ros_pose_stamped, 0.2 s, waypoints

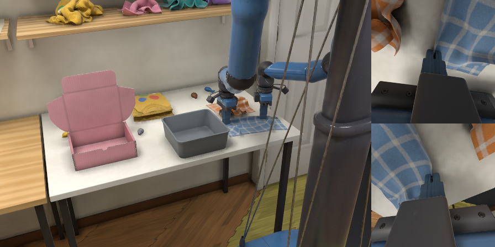R 438 -93 798, 0 0 -100, 93 -37 0, 2. L 463 84 798, 1 0 -100, -100 0 -1, 3. Base. Camera -831 763 1584, 82 -31 -48, -37 -93 -3
right_pose: {position: {x: 0.4377, y: -0.0928, z: 0.7983}, orientation: {x: 0.828, y: 0.561, z: -0.001, w: 0.002}}
right_gripper: {position: 0.0025}
left_pose: {position: {x: 0.4631, y: 0.0836, z: 0.7977}, orientation: {x: -0.707, y: 0.707, z: -0.002, w: 0.002}}
left_gripper: {position: 0.0026}
base: {forward: 0.0000, left: 0.0000, turn_left: 0.000}

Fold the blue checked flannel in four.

right_pose: {position: {x: 0.4371, y: -0.0931, z: 0.8121}, orientation: {x: 0.812, y: 0.583, z: 0.001, w: -0.001}}
right_gripper: {position: 0.0055}
left_pose: {position: {x: 0.4603, y: 0.0835, z: 0.8121}, orientation: {x: -0.707, y: 0.707, z: -0.001, w: 0.001}}
left_gripper: {position: 0.0044}
base: {forward: 0.0001, left: -0.0002, turn_left: 0.000}
